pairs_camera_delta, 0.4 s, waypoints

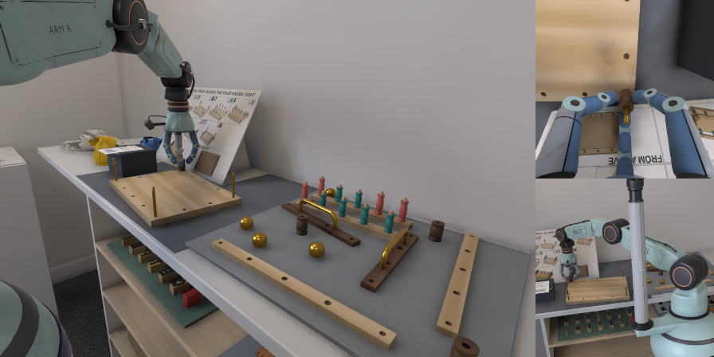R -267 -56 941, -3 95 30, -17 -30 94, 28, tips 0 -21 146, 19 11 146, -19 11 146. Base. Camera 284, 3 -95 -30

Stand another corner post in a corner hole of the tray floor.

position x=+8 y=-64 z=-27 rotation rx=+0.1 ry=-0.5 rz=-0.2 grip=+2 thumb thumb_x=+0 thumb_y=-2 thumb_z=+1 index index_x=+1 index_y=+0 index_z=+1 middle middle_x=-1 middle_y=+0 middle_z=+1 | base forward=+0 left=+0 turn_left=+0.0
